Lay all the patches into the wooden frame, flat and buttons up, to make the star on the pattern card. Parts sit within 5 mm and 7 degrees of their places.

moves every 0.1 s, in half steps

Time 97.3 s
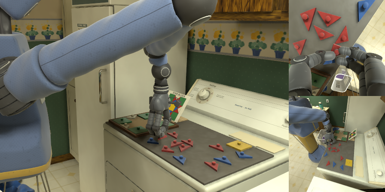C515 R511617536500600499444499417004t500485659i515513660m485509659e521489437

R441498598502542501500e515504598
R440498596502542501500e511506597
R440496596502540501500e506504599
R442498596502540501500e504508601
R442498596502540501500e499510601
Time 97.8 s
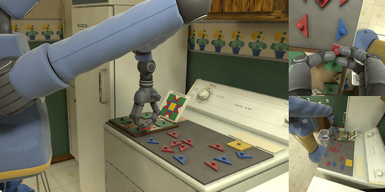C515 R498617559500600499420499440004t500485659i515513660m485509659e524489465

R442498596500542500500e498514601
R441496598500542500500e493514601
R440500596502540501500e489518600
R444506589502536501500e488520591
R450512578502532501500e487520582
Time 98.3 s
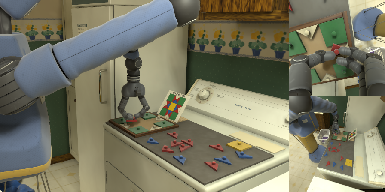C515 R483617584499600499404499473004t500485659i515513660m485509659e521492493

R463512559502524501500e492522561
R474512538500516500500
R488506517
R494500504503502499500
hold
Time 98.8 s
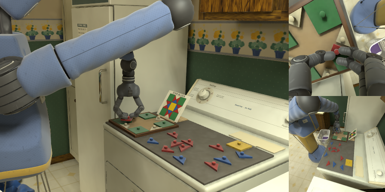C515 R477620595499600499401499489004t500485659i515513660m485509659e519495503

hold
R499510504
R499520504500498500500
R497522503
R496518501500498500500
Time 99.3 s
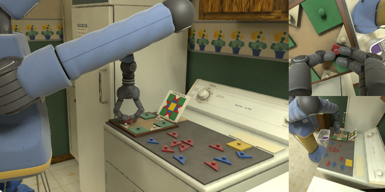C515 R477623595499600500401499488004t500485659i515513660m485509659e520497504

R496514501
R497508501
R496504501
R491502501
R489500501
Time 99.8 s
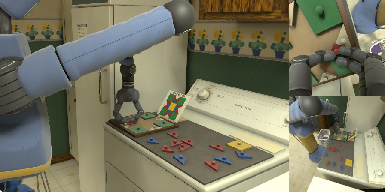C515 R476626595499600500401499488004t500485659i515513660m485509659e521499505

R492500499
Ri500496498
hold
hold
R497500503t500501500i500498499
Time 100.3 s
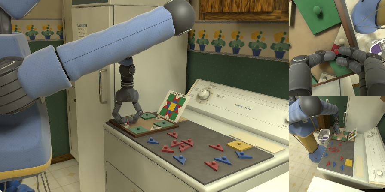C515 R475626595499600500401499488004t500485659i515513660m485509659e521499505

Rt500500499i500500501
R497500501t500498500i500502500m500502500
Rt500497500i500503500m500503500
Rt500496500i500505500m500505500
R497498501t500491501i500509500m500511500
R497492501t500490501i500510500m500510500
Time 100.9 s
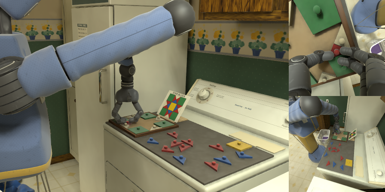C515 R475626595499600500401499488011t500481658i515516660m485513659e521500505

R497482501t500492501m500508501
R497470501t500499500i500502500
R499464497t500502499i500499500
R507468485498504499500t500503499i500498500
R517476468498506499500t500502500e508484456
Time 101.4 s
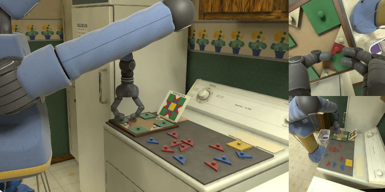C515 R476620594500600499401499489025t500475658i515523660m485522660e520496502

R533480446500510500500e514488433
R543484428500514500500e521492412
R551490418500516500500e523500402
R552496414498516499500e521504400
R552498414498516499500e518506398
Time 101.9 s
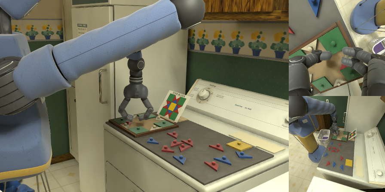C515 R488617575499600500400499500024t500476659i515523660m485522660e524494480

R552498414498516499500e516510398
R552498414498516499500e512510396
R553498412498516499500e506508396
R554498415498516499500e501508397
R552498414498516499500e497510396
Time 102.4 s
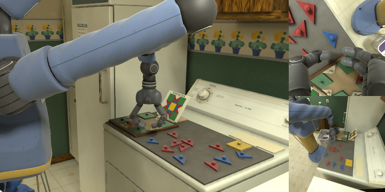C515 R501617554499600500401499514024t500476659i515523660m485522660e526495452

R552498414498516499500e492504398
R552498416498516499500e478478408
R548506421498516499500e477482418
R542514432499514497500e487504428
R532518450498510499500e495518446
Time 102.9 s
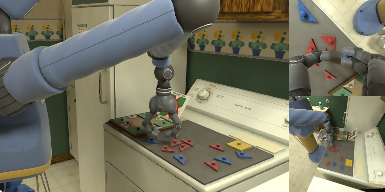C515 R515619530499600500404499529024t500476659i515523660m485522660e522494429

R522514467498506499500e499516466
R509508486e501510485
hold
hold
hold
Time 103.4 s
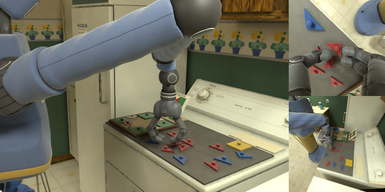C515 R519621526499600499405500531024t500476659i515523660m485522660e522496425

hold
hold
R497514501t500504500i500495500m500495500
R497528501
R497532501t500504500i500495500m500495500
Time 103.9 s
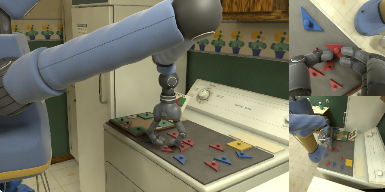C515 R519624526499600499405500531018t500479659i515519660m485519660e523498426

R499524502t500504500i500495500m500495500
R497512501i500495500m500495500
Rt500503500i500495500m500495500
Rt500504500i500499500m500495500
Rt500504500i500501500m500495500
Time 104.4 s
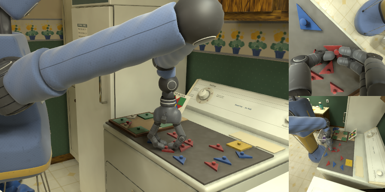C515 R519628526500600499405500531007t500483659i515514660m485512660e524500427

Rt500499500m500495500
Rt500500499i500498499m500500499
Rt500502498i500496498m500500499
hold
R497490503i500497499
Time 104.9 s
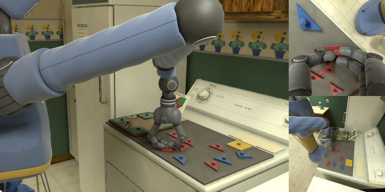C515 R519628526499600499405500531004t500485658i515514660m485509659e524500427

R497480501
R497468501
R497460503e489478490
R493460521e492476510
R490468543500500500500e501482534
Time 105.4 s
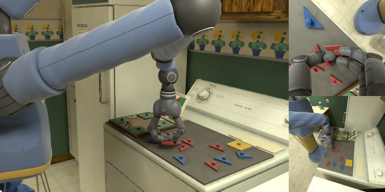C515 R518619529500600499405500531004t500485658i515514660m485509659e522495427

R486476571e508486562
R486482592e512488582
R482490604e513494597
R480494607e512498601
R478496609e510502603
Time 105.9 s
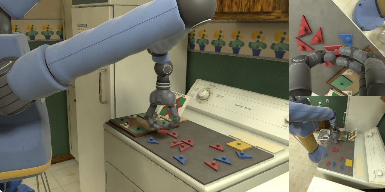C515 R515617553499600499405500531004t500485658i515514660m485509659e524492450

R478498609503500499500e506506601
R478498609e500504599
R480498609
R480504601i500497499
R482512589
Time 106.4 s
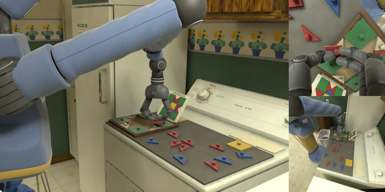C515 R510618581500600499405500531004t500485658i515514660m485509659e524492478

R486514565
R492510542
R495504520
R496500507
hold
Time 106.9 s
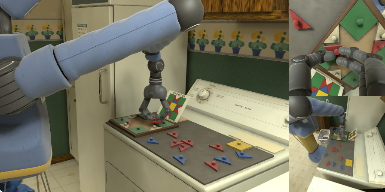C515 R509620589500600500405500531004t500485658i515514660m485509659e524495487

hold
R497508501501504498500e501504503
R497518501500506500500
R497522501500504500500
R497520501
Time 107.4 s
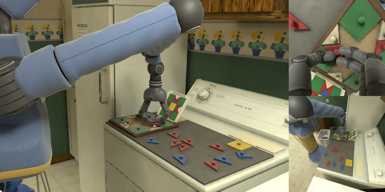C515 R509624589500600500406500534004t500485658i515514660m485509659e524497488

R497514501
R498508499
R501502498
R503500497
R503500497
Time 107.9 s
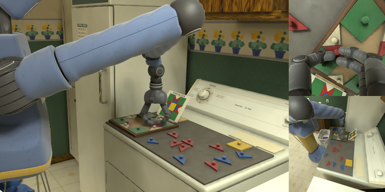C515 R510626588500600500406500534004t500485658i515514660m485509659e525499488

R503502499
hold
hold
hold
hold
Rt500502500
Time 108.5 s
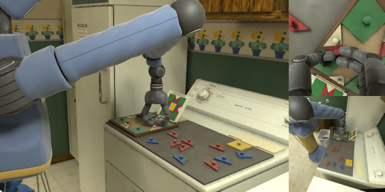C515 R510626588500600500406500534004t500485658i515514660m485509659e525499487

R497500501t500501500i500499500
Rt500499500i500501500m500501500
Rt500497500i500502500m500503500
Rt500496500i500504500m500504500
Rt500495500i500505500m500505500
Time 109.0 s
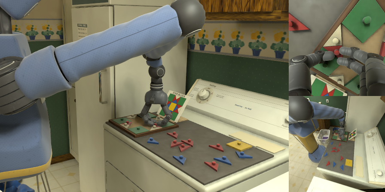C515 R510626588500600500406500534010t500482658i515516660m485512659e525499487

R497492501t500491500i500509500m500510500
R497482501t500491501i500509501m500509501
R497470501t500496500i500505500m500507501
R499462497500502500500t500501500i500501500
R507466485500506500500i500498500e497482478
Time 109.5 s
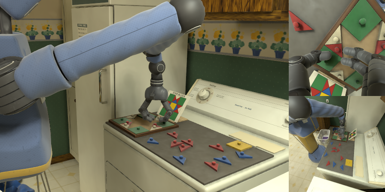C515 R510620587500600500406500535025t500475658i515524660m485522660e525496486

R519474468500510500500e500486464
R534480448500516500500i500499500
R544484433500522500500
R552488423500524500500
R554494421498526499500e510508421
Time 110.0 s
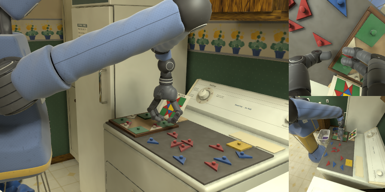C515 R521617571500600501414500550024t500476658i515523660m485522660e526495469

R555498419497526501500e506506422
R552498421497526501500e504506421
R553498419498526499500e502510418
R555498419499526497500e501512422
R551508424498524499500e500516430
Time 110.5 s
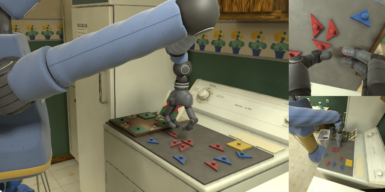C515 R536617550500600500428500569024t500476658i515523660m485522660e526496448

R543516434500520500500
R531518453500516500500
R520514471498510499500
R508506488
hold
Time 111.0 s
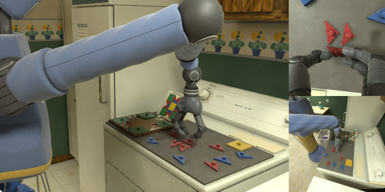C515 R543621540499600500435500576024t500476658i515523660m485522660e527500438

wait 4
R497496501
hold
hold
hold
R497514503500502500500t500505500i500495500m500495500
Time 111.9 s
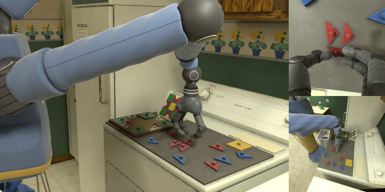C515 R543621540500600499435500576024t500476658i515523660m485522660e526500438

R497528503
R497534501i500495500m500495500
R497524501t500503500i500495500m500495500
R497512501t500503500i500495500m500495500
Rt500503500i500495500m500495500
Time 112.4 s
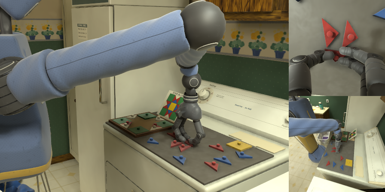C515 R543628540500600499436500577009t500482659i515514660m485514660e528504439

Rt500504500i500495500m500495500
Rt500499500i500495500m500501500
Ri500495500m500501500
Rt500501499i500500499m500498499
Rt500504499i500500499m500496499
Rt500504499
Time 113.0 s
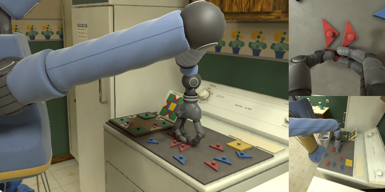C515 R543628540500600499436500577006t500483658i515510659m485513660e528504439

R497490501e498492499
R497480501i500499500m500496499
R497466501m500496498
R495460503t500503499
R483462513
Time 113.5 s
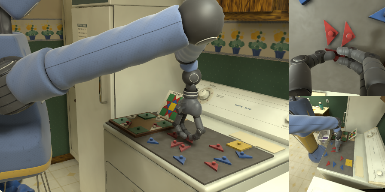C515 R542622540500600500436500577004t500484659i515509659m485513661e527501438

R468470527500498500500
R449476544
R436480558e500486551
R425486565500498500500e500488561
R420494568e503494566
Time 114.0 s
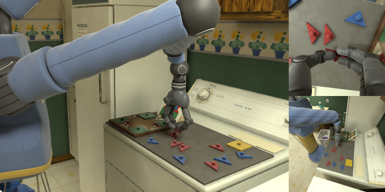C515 R529617552500600500435500576004t500484659i515509659m485513661e526496449

R420498568500498500500e505500567
R422498568500496500500e501500570
R422498568e499500571
R422498568e498502573
R426504563502498501500e498506569
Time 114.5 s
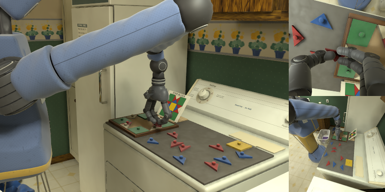C515 R510617570500600499433501574004t500484659i515509659m485513661e526495469

R435512556
R452514541
R468512527
R483504513500498500500
hold
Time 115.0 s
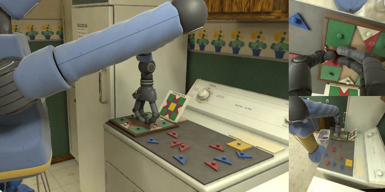C515 R499620580500600500432500573004t500484659i515509659m485513661e526497481

hold
hold
R497508503
R497518503500502500500
R497522503
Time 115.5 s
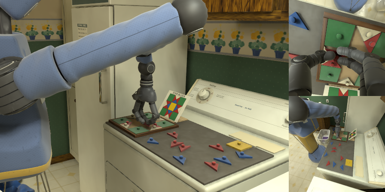C515 R498621580500600500432500573004t500484659i515509659m485513661e526498482

R499520502
R497514501
R498508499
R497504497
R498502493
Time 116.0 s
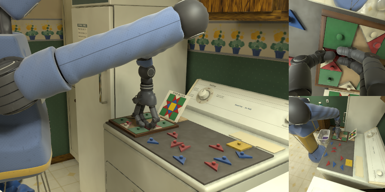C515 R499625580500600500432500574004t500484659i515509659m485513661e527501482

hold
R499500496
hold
hold
hold
Rt500501499m500498499
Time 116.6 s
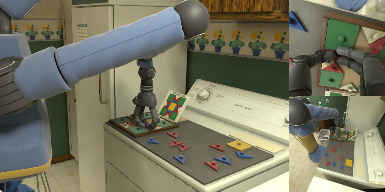C515 R499626579500600500432500574004t500484659i515509659m485513661e527501481

R497500501t500501500m500499500
Rt500498500i500502500m500501500
R497500501t500497500i500503500m500503500
Rt500496500i500505500m500504500
R497498501t500492501i500511500m500509500
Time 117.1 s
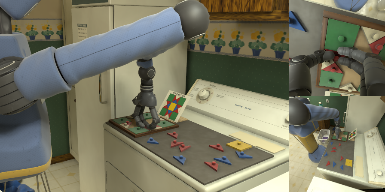C515 R499626579500600500432500574008t500482659i515511659m485514660e527501481

R497492501t500491501i500511501m500510500
R497482501t500491501
R497470501t500498500m500502500e494480492
R499462497500502500500t500502499e492476487
R509466486500510500500e497482472
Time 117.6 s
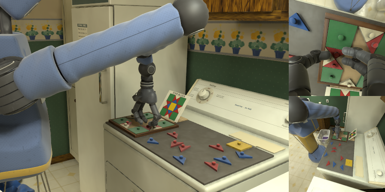C515 R499622579500600500433500574027t500473659i515522660m485524660e526497480

R524476468500520500500
R541480446500532500500t500501500
R554484429500542500500e506498413
R561490421499548502500e494476411
R562494418499550502500e490476410
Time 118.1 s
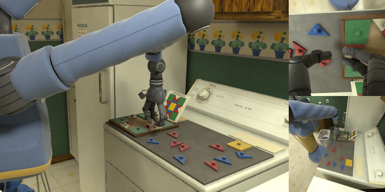C515 R511617564500600500458500591024t500476659i515522660m485523660e526494462

R564496416498550499500e497500408
R564500416498550499500e502518408
R560508423500548500500e501524416
R553514431500542500500
R538518450498530499500
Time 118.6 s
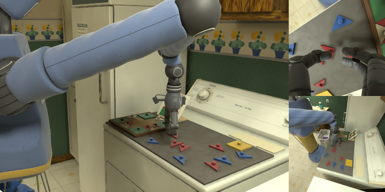C515 R526618544499600501497499600024t500476659i515522660m485523660e525497439

R524514468498520499500
R508508488499510497500
hold
hold
hold
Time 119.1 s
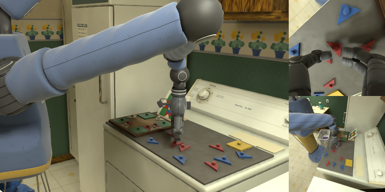C515 R530621538500600500510500600024t500476659i515522660m485523660e526499435

R497514501t500504500i500496500m500495500
R497528501t500505500i500495500
R497532501i500495500m500495500
R497524501t500503500i500495500m500495500e505512504
R497514501500500500500t500503500i500495500m500495500e504508501
